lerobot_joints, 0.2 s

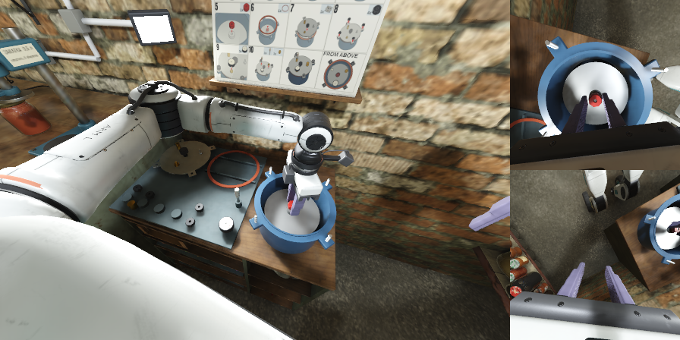R joints 112 60 -94 107 -75 101 -101, 421 -292 288, 0 0 -100, 51 86 0, 50. L joints 88 20 -95 95 88 -85 -166, 446 48 122, 0 0 -100, -87 -50 0, 36. Torso joints 317. Base. Head 25 46. Camera 143 34 567, 63 29 -72, 42 -91 0
{"right_j1.pos": 111.8, "right_j2.pos": 59.6, "right_j3.pos": -93.9, "right_j4.pos": 107.1, "right_j5.pos": -75.1, "right_j6.pos": 100.9, "right_j7.pos": -100.9, "right_grip.pos": 39, "left_j1.pos": 87.9, "left_j2.pos": 20.4, "left_j3.pos": -94.6, "left_j4.pos": 94.8, "left_j5.pos": 87.6, "left_j6.pos": -84.8, "left_j7.pos": -165.6, "left_grip.pos": 28, "t1.pos": 316.6, "forward.pos": 0.0, "left.pos": 0.0, "turn_left.pos": 0.0, "pan.pos": 25.0, "tilt.pos": 46.1}

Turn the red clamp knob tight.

{"right_j1.pos": 111.7, "right_j2.pos": 59.6, "right_j3.pos": -93.9, "right_j4.pos": 107.2, "right_j5.pos": -75.2, "right_j6.pos": 100.8, "right_j7.pos": -100.9, "right_grip.pos": 39, "left_j1.pos": 87.8, "left_j2.pos": 20.7, "left_j3.pos": -94.5, "left_j4.pos": 94.9, "left_j5.pos": 87.4, "left_j6.pos": -84.4, "left_j7.pos": -165.7, "left_grip.pos": 30, "t1.pos": 316.7, "forward.pos": -0.2, "left.pos": 0.0, "turn_left.pos": 0.0, "pan.pos": 25.0, "tilt.pos": 46.1}
